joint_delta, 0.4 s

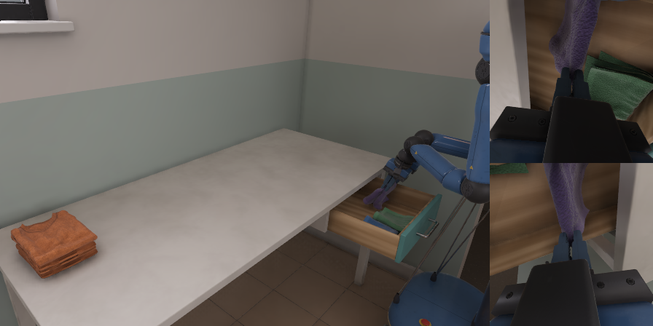R joints -39 -10 112 -12 -87 -53, 379 -31 787, 33 0 -94, 94 2 33, 8. L joints -32 -14 116 -11 -85 -57, 379 77 787, 34 1 -94, -94 -2 -34, 7. Torso joints 667. Base. Camera -120 1495 1484, 63 -67 -40, -72 -69 2

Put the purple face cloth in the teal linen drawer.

R472474519531453528497 L472470518529459528497 B500500500
